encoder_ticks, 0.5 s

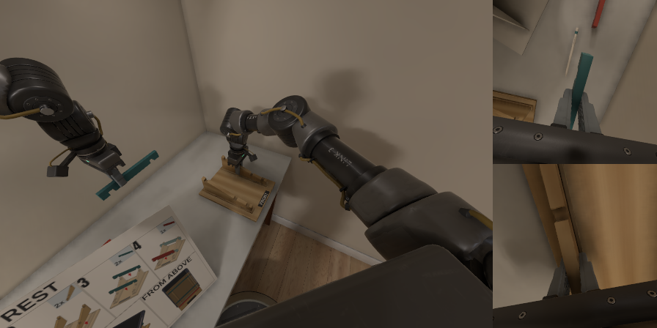R joints 92 0 -128 48 -61 26 98, 658 -137 41, 0 1 -100, -73 69 1, 15. L joints 119 31 -120 99 -72 22 114, 544 266 232, 0 0 -100, 66 75 0, 11. Torso joints 709. Base. Camera 128 -22 628, 68 -20 -71, -28 -96 0
3092,2050,589,2593,1359,2346,3157,15,3403,2396,682,3171,1227,2301,3343,11,709,0,0,2048

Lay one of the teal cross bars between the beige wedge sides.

3093,2051,590,2595,1359,2346,3158,43,3318,2239,717,3054,1251,2289,3399,0,710,0,0,2048
